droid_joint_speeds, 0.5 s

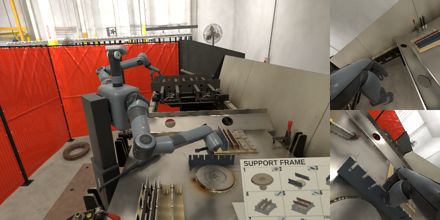R joints -44 58 32 116 105 -54 -70, 365 -481 76, 26 0 -97, 65 74 18, 0, tips 16 39 123, 24 54 125, 6 55 125, -14 43 57. L joints 75 101 -45 126 103 -69 28, 517 239 425, 0 -1 -100, -92 39 0, 45, tips 17 -16 123, 26 -78 125, 6 -77 125, -15 -78 121. Torso joints 807. Base. Camera -410 -1058 714, 58 75 -34, 78 -63 -5

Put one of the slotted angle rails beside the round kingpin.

[0.02, 0.01, -0.04, -0.04, 0.02, 0.02, -0.03, 1.00, 0.000, 0.000, 0.000, 0.000, 0.000, 0.000, 0.000, -0.002, -0.002, 0.000, 0.000, 0.000, 0.01, -0.02, 0.00, -0.01, -0.01, -0.01, 0.01, 0.53, 0.000, 0.000, 0.000, 0.000, 0.000, 0.000, 0.000, 0.000, 0.000, 0.000, 0.000, 0.000, -0.002, 0.000, 0.000, 0.000]
